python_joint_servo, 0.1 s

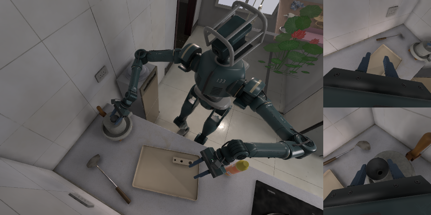R joints 83 55 -96 92 -142 50 70, 645 -329 202, 76 -11 -64, -16 -99 -1, 59. L joints 104 65 -90 107 -98 54 23, 568 248 388, 70 -32 -65, -41 -91 0, 38. Torso joints 437. Base. Camera 745 224 1101, -37 -37 -85, -70 71 0
right.servo_j([1.444, 0.952, -1.678, 1.603, -2.470, 0.867, 1.216])
right.gripper.move(0.059)
left.servo_j([1.823, 1.129, -1.573, 1.870, -1.712, 0.937, 0.409])
left.gripper.move(0.038)
torso.move(0.437)
base.move(0.000, 0.000, 0.000)

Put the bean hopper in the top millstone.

right.servo_j([1.433, 0.949, -1.678, 1.597, -2.481, 0.860, 1.224])
right.gripper.move(0.055)
left.servo_j([1.823, 1.129, -1.573, 1.869, -1.712, 0.937, 0.409])
